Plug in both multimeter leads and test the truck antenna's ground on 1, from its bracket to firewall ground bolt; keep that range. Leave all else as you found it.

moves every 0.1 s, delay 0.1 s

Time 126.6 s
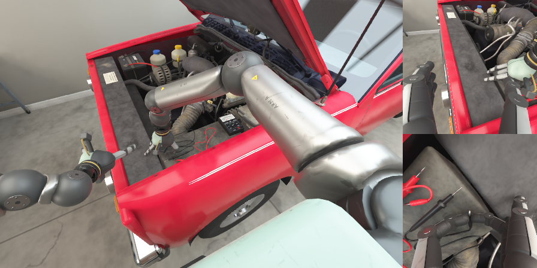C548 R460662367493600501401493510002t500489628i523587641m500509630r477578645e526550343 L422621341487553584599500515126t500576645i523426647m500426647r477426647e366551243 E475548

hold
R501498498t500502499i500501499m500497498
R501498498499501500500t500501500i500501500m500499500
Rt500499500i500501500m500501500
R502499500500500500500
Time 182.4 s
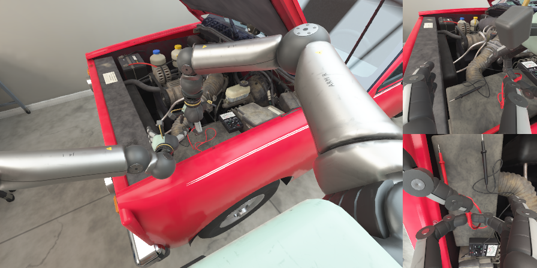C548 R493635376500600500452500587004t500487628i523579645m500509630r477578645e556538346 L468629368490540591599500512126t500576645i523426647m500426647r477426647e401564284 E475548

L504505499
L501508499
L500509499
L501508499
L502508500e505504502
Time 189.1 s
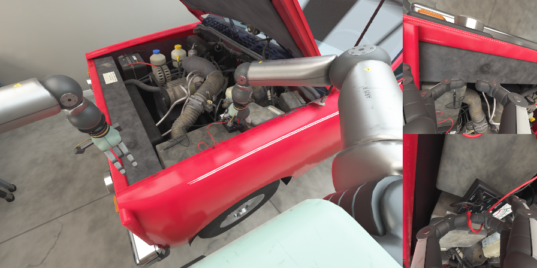C548 R548648404514595529414497550003t500488629i523578645m500508631r477579645e588546339 L421630349494597525440476576018t500519629i523397629m500483631r477397629e385544272 E475548

R502503502
R502502502500499500500
R502502501
R502503501
R502503501
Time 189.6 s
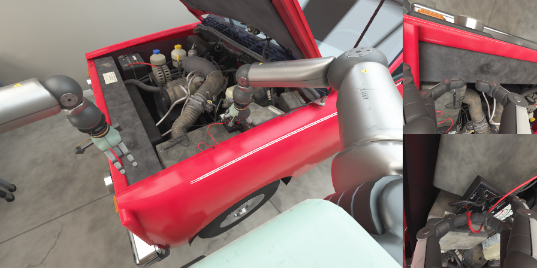C548 R549650406514595530413497550003t500488629i523578645m500508630r477579645e588547340 L421630349494597525440476576018t500519629i523397629m500483631r477397629e385544272 E475548

R499498498t500506497m500491495
R499498497
Rr500499500
hold
hold
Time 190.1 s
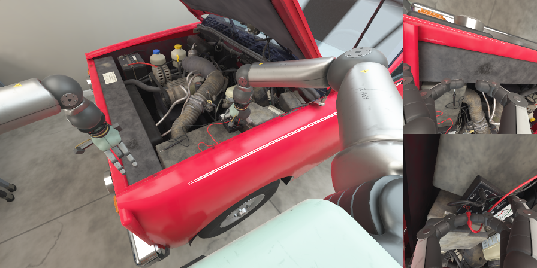C548 R549650405514595529413497550003t500488629i523578645m500508630r477578645e588547339 L421630349494597525440477576018t500519629i523397629m500483631r477397629e385544272 E475548

hold
R499499498500499500500t500507496m500490494
R499499497500494500500t500504498i500499500m500493497
R499499497500490500500
R500500497500493500500
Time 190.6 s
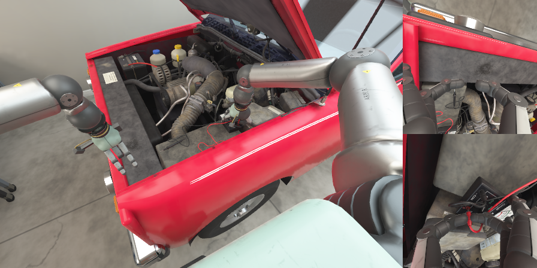C548 R548650405512595530410497545003t500488629i523577645m500508631r477577645e589547339 L421630349494597525440476576018t500519629i523397629m500483631r477397629e385544272 E475548

R499501498m500493496
R499503498
R499503498t500505498m500492496
R500504498t500506497m500491495
R500499499t500507496i500501500m500489494
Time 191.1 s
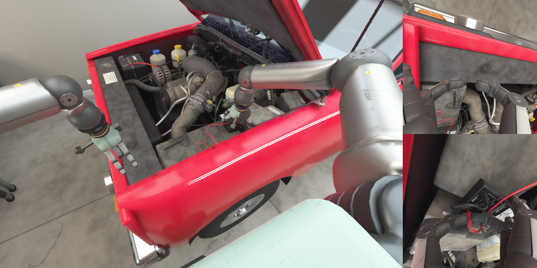C548 R548651405510595531409497541003t500488629i523577645m500508631r477577645e590547339 L421630349494597525440476576018t500519629i523397629m500483631r477397629e385544273 E475548

R500498498
hold
hold
hold
hold
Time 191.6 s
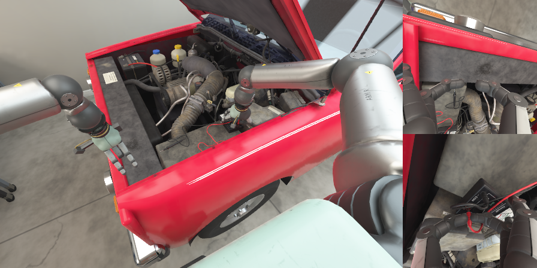C548 R548651405510595530409497541003t500488629i523578645m500508631r477577645e590547339 L421630349494597525440476576018t500519629i523397629m500483631r477397629e385544272 E475548

R500500498t500505497i500499500m500492495r500499501
R500503498t500507496m500489494r500500501
R500504498t500508495m500487492
R500504498t500509495m500486491
R500504499t500510494i500501500m500484490
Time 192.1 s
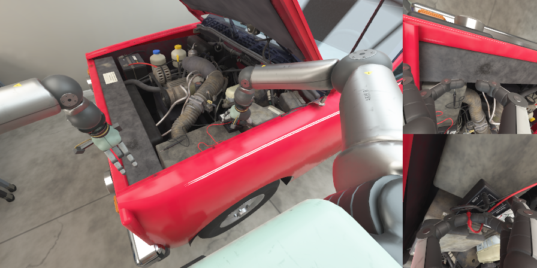C548 R548652405510595530409497541003t500488629i523577645m500508630r477578646e590548339 L421630349494597525440476576018t500519629i523397629m500483631r477397629e385544273 E475548

R499504498t500511493m500482488r500501499
R499505498
Rr500500499
R500506499
hold
hold
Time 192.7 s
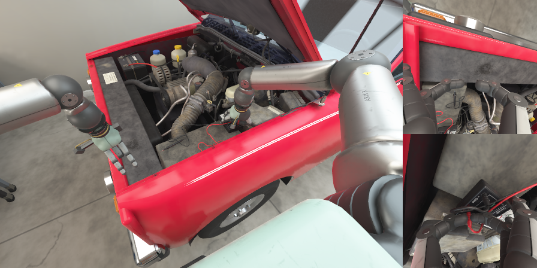C548 R548652406510595531409496541003t500488629i523578645m500508630r477577645e589548340 L421630350494597525440476576018t500519629i523397629m500483631r477397629e385544273 E475548

Rt500515491m500478485r500501500
R500508498t500518488m500474480
R500509498m500474479
Rr500499500
hold
R500510499
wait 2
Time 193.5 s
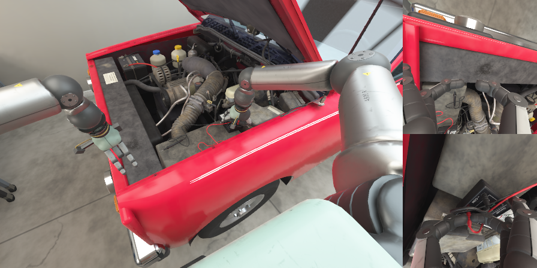C547 R548652406510595531409496541003t500488628i523578645m500508630r477577645e589548340 L421630350494597525440476576018t500519629i523397629m500483631r477397629e385544274 E475548

hold
hold
R500503499t500519486m500472477
R499498499t500520486m500472476
R499497499500500499500t500515490i500506497m500478483r500507497
R500497499t500505496i500514492m500493494r500518491
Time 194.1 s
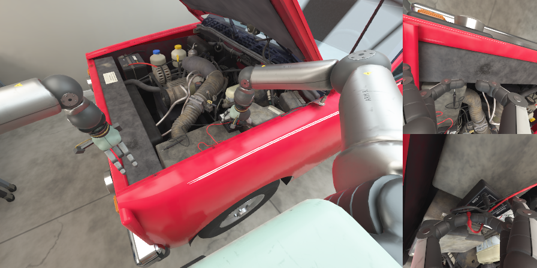C548 R548652405510595530409497541003t500488629i523579644m500508630r477579644e590548338 L421630349494597525440477576018t500519629i523397629m500483631r477397629e385544272 E475548

Rt500497500i500518489m500504500r500518489
Rt500496500i500517489m500506500r500515490
Rt500495501i500513490m500507501r500506495
Rt500497500i500507494r500505496
R499499499t500499500m500501500r500505496
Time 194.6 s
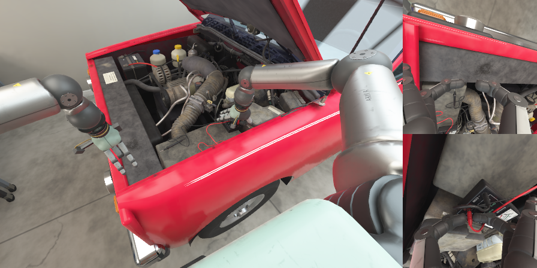C548 R548651405510595531409497541013t500484629i523600631m500515631r477599633e590548339 L421630349494597525440476576018t500519629i523397629m500483631r477397629e385544272 E475548

Ri500504497r500504496
R499497498i500504496
R500494498t500502500i500503497m500498500
Rt500505500i500501499m500495500
hold
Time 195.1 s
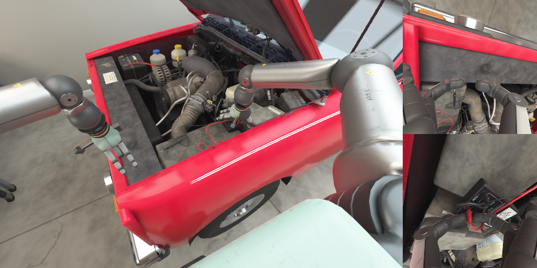C548 R548650405510595531409497541010t500485629i523603629m500513631r477599633e590547338 L421630349494597525440476576018t500519629i523397629m500483631r477397629e385544272 E475548

Rt500504500m500495500
Rt500504500m500495500
Rt500499500m500499500
Rt500507495i500497503m500487492r500502498
Rt500515490i500494505m500476482r500499500
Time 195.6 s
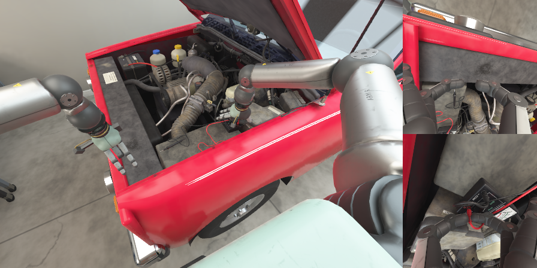C548 R548650405511595531409497541003t500488629i523603629m500509631r477598633e590547338 L421630349494597525440476576018t500519629i523397629m500483631r477397629e385544272 E475548

Rt500520485i500494505m500470473r500497503
Rt500519486i500494505m500471476r500495503
Rt500516489i500494505m500475481r500494504
Rt500513491i500494505m500479485r500493504
Rt500512492i500493505m500480486r500493504
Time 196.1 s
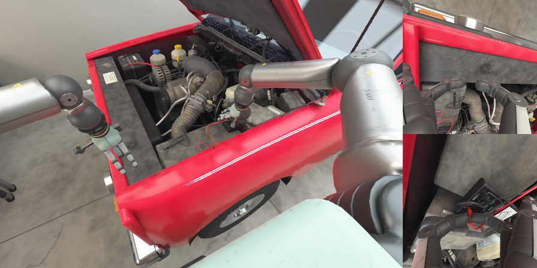C548 R548650405511595531409497541002t500489629i523595636m500509631r477591638e590547339 L421630349494597525440476576018t500519629i523397629m500483631r477397629e385544272 E475548

Rt500515490m500476482r500493504
R500502498t500517488m500473479r500493504
R500505498t500519486i500498501m500471476r500494503
R500507498t500520484i500498501m500469472
R500508498i500498501r500497501
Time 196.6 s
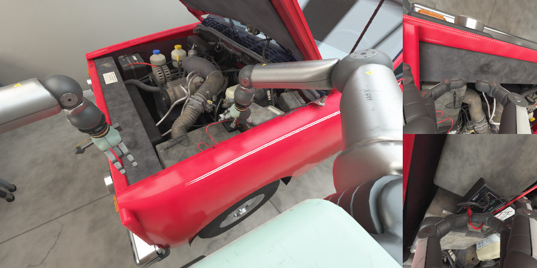C548 R548650405510594531409497541002t500489629i523588641m500509631r477581644e590548339 L421630349494597525440476576018t500519629i523397629m500483631r477397629e385544273 E475548

R500508499i500497502r500497501
R500508499i500497502
R500509498
hold
Ri500500499m500468473
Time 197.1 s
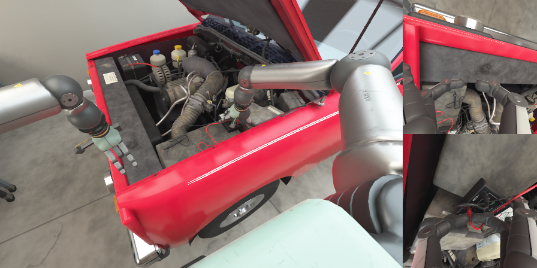C547 R548651406511594531409497541003t500489629i523584643m500509631r477577645e589548340 L421630350494597525440476576018t500519629i523397629m500483631r477397629e385544274 E475548

hold
Ri500499500
Ri500496502
Ri500494503
hold
hold
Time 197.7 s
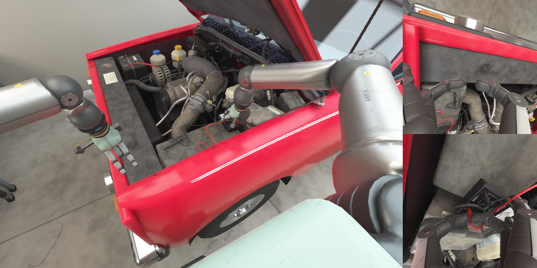C547 R548651406511594531409497541003t500489629i523579645m500509631r477577645e589548340 L421630350494597525440476576018t500519629i523397629m500483631r477397629e385544274 E475548

R500509499
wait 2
R500511499
R500512499
hold
R501510499
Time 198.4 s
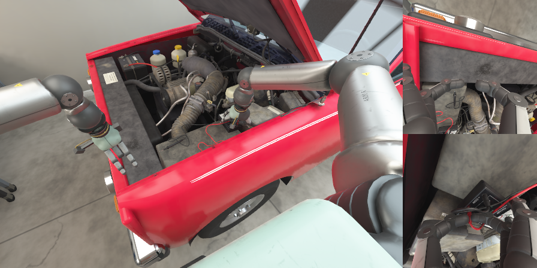C547 R548652406510594531409497541003t500489629i523579645m500509631r477577645e589549340 L421630350494597525440476576018t500519629i523397629m500483631r477397629e385544274 E475548

R501511499
R501512499
R501513499
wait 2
R501505500
R501499500t500520485m500469474r500501500
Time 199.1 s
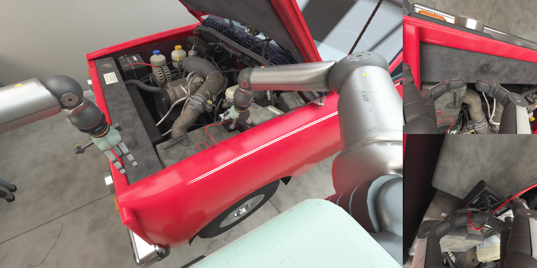C547 R548652406510594532409496541003t500489628i523579645m500509631r477577645e589549340 L421630350494597525440476576018t500519629i523397629m500483631r477397629e385544274 E475548

R500498500t500515490i500506497m500476482r500507497
R500498499t500503497i500514492m500493494r500514492
Rt500494500i500519488m500506499r500514492
R500498498t500493501i500516489m500508500r500516489
Rt500493501i500512491m500509501r500514490
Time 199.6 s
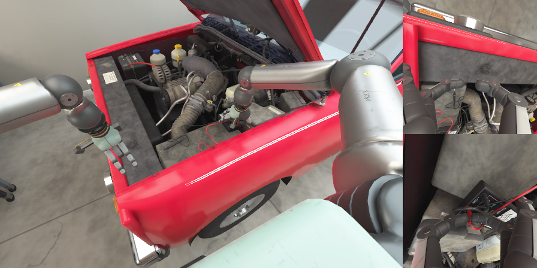C548 R548651405511595531409497541003t500488628i523590638m500509630r477589639e590548338 L421630349494597525440476576018t500519629i523397629m500483631r477397629e385544272 E475548

Rm500505501
Rt500499500m500501500
R499498499i500501499
R499492497
R498485494
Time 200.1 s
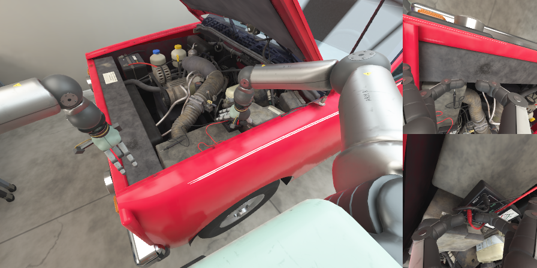C548 R548651405511595531409497541017t500482629i523602630m500516631r477603629e590548338 L421630349494597525440476576018t500519629i523397629m500483631r477397629e385544272 E475548

R499479494
R499477496
R497477498499502502500
R496482500497506504500
R495490502495510507500
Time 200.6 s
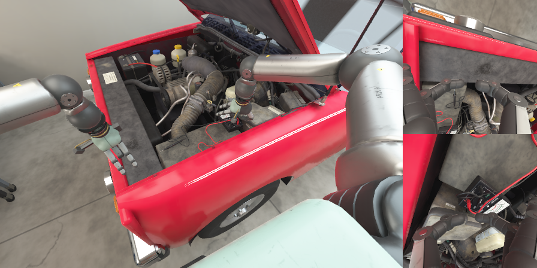C548 R547640404509595530410495543016t500482629i523602629m500516631r477603629e592544337 L421630349494597525440476576018t500519629i523397629m500483631r477397629e385544273 E475548

R493498503494513509500
R492501504493514511500
R492501503494514510500e490503505
R493501502494513509500e492503504
R494501502495511508500e492504504
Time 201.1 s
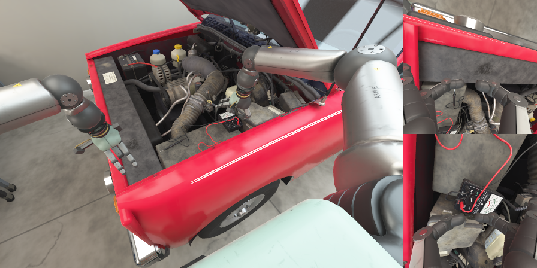C548 R544640406499598519423488563016t500482629i523602629m500516631r477603629e589545338 L421630349494597525440476576018t500519629i523397629m500483631r477397629e385544272 E475548

R495500502496510507500
R496500501497508506500
hold
R499499498500501501500
hold
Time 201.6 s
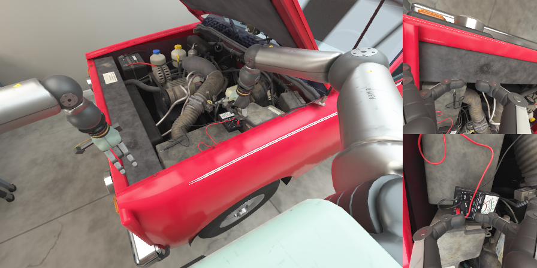C548 R541641407490599512436484575016t500482629i523602629m500516631r477603629e588547339 L421630349494597525440476576018t500519629i523397629m500483631r477397629e385544272 E475548

R499498498500500500500
hold
R500500499
R500504499
R500508498500501500500
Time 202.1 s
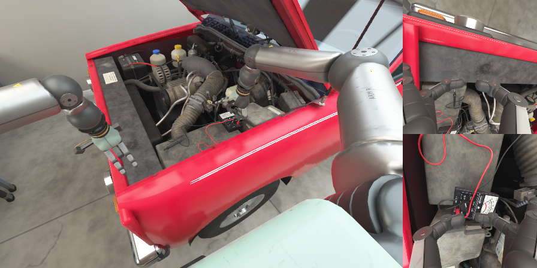C548 R541641408490599512436484575016t500482629i523602629m500516631r477603629e588548339 L421630349494597525440476576018t500519629i523397629m500483631r477397629e385544272 E475548

R499512498
R499515498500501500500
R499515498500501500500
R500513498500501500500
R500511498
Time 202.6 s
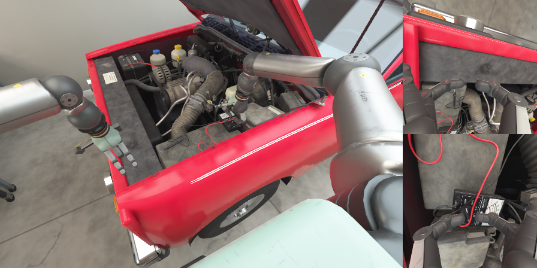C548 R541649407490599512437485576016t500482629i523602629m500516631r477603629e586551340 L421630349494597525440476576018t500519629i523397629m500483631r477397629e385544272 E475548

R500509498
hold
hold
hold
hold
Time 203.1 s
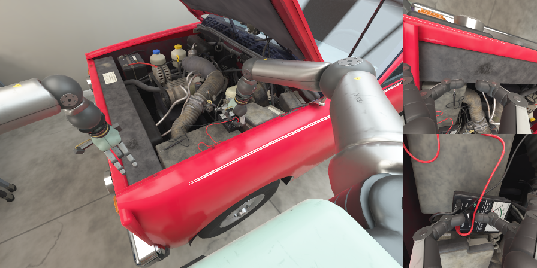C548 R541652407490599512438484577016t500482629i523602629m500516631r477603629e586553340 L421630349494597525440476576018t500519629i523397629m500483631r477397629e385544272 E475548

R499499499
R499501499
R500502498
R500503498
R499503498t500502500m500498500
Rt500504500m500495500
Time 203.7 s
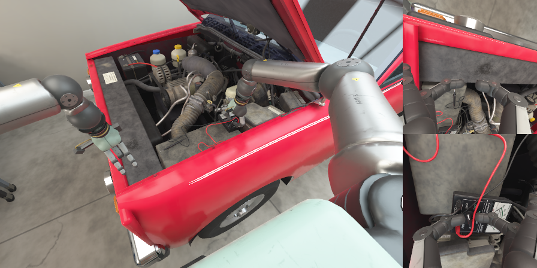C548 R541653408490599512438485577015t500483628i523602629m500516630r477603629e586553341 L421630349494597525440476576018t500519629i523397629m500483631r477397629e385544272 E475548

R499501498
Rt500503501m500495500
Rt500503501m500495500
Rm500495500
Rt500503501m500494500
Rt500503500m500499499
R499502499t500500499m500496498
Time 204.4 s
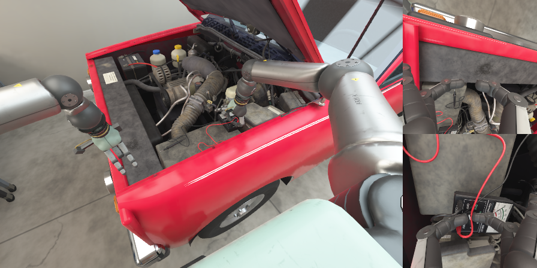C548 R541653408490599512438485577005t500488629i523602629m500510632r477603629e586553341 L421630349494597525440476576018t500519629i523397629m500483631r477397629e385544273 E475548

R499503499t500503498i500497503m500491495r500498502
Rt500505497i500494505m500487492r500494505
Rt500507497i500494505m500486492r500492506
R500502498500501500500i500494505r500493506
R500502499500507500500i500494505r500494505
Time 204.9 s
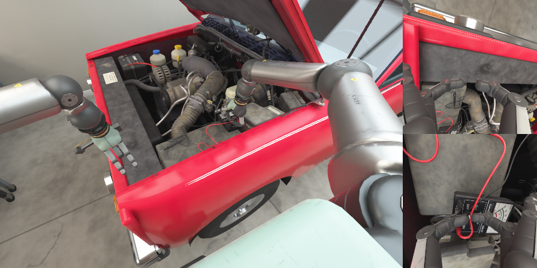C548 R541653408490599512438485577003t500488627i523597634m500509631r477596635e585554341 L421630349494597525440476576018t500519629i523397629m500483631r477397629e385544273 E475548

R499502499500513500500i500494505r500493505
R499502499500516500500i500494504
R499503499500517500500
R499503499500517501500i500497502r500496502
R500502499500516501500i500496503r500496502
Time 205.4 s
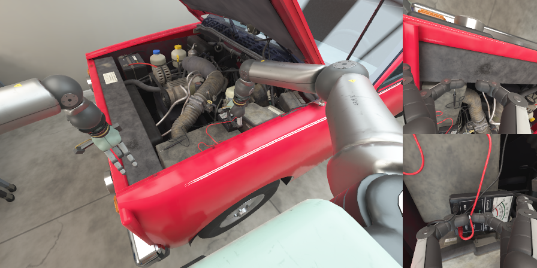C548 R541653408494599514462485591003t500489627i523589640m500509631r477588640e585555341 L421630349494597525440476576018t500519629i523397629m500483631r477397629e385544273 E475548

R500502499500516500500r500495503
R500503499501517499500i500499501r500495502
R500503499501517500500i500502499r500496502
R501503499500515500500
R501503499500510500500r500496502
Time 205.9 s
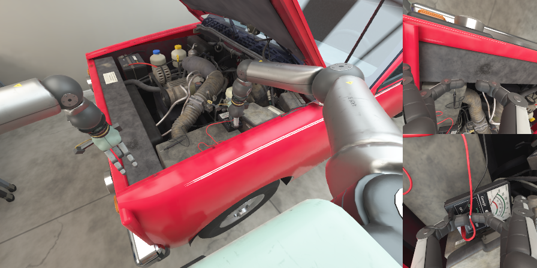C548 R541653409498599515490485598003t500489627i523588641m500509631r477581644e583557342 L421630349494597525440476576018t500519629i523397629m500483631r477397629e385544273 E475548

hold
hold
hold
R501502498t500505498i500501499m500488493r500500499
R501501498t500499500i500506496m500497496r500505497
Rt500492501i500507495m500507499r500513493
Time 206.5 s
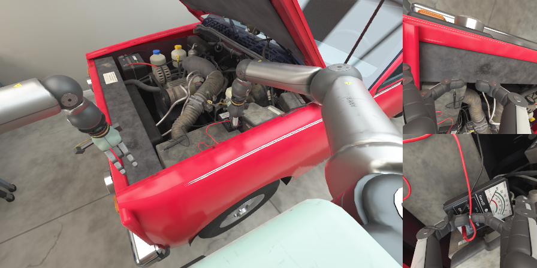C548 R541653409499599515493485599003t500489627i523589640m500509631r477579644e583557342 L421630349494597525440476576018t500519629i523397629m500483631r477397629e385544273 E475548

R501500498t500489503i500508494m500511500r500519488
R500495498t500488503i500506495m500512501r500516489
R500489498t500488503i500504496m500508501r500512491
R499482498t500491502i500504497m500503500
R499478498t500498501i500503497
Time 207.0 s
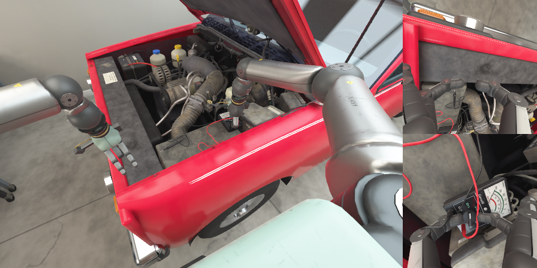C548 R541651409499599515493485599027t500477629i523596635m500521631r477601631e584555341 L421630349494597525440476576018t500519629i523397629m500483631r477397629e385544272 E475548

R500477497t500501500
R500478498i500504497
R500481498t500502499i500504497
R499482499
R499486498t500501500i500504497e496490501
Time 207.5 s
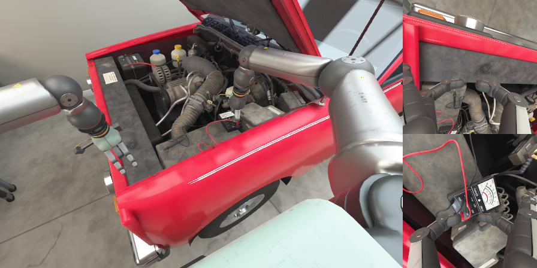C548 R541641409499599516493484599027t500476629i523597634m500521631r477603629e585552341 L421630349494597525440476576018t500519629i523397629m500483631r477397629e385544272 E475548

R499489498i500504496e494490502
R499493498i500503497
Ri500504497
hold
Ri500503497
